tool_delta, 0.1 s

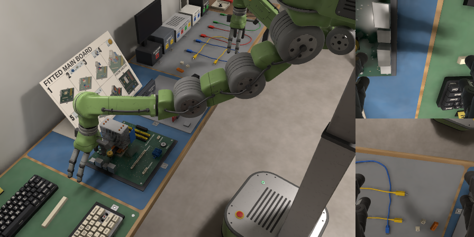R 263 771 1322, 0 100 0, -32 0 -95, 126, tips 18 -74 147, 18 74 147, -18 74 147, -18 -74 147. L -328 864 687, -19 98 -11, -38 -17 -91, 126, tips 19 74 146, 18 -70 147, -18 -74 146, -18 73 147. Base. Camera 930, -1 69 72, 100 2 0

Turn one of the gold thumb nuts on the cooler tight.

R499500501500500500500 L520515500499500499500t500500500i500494498m500500500 B501500500
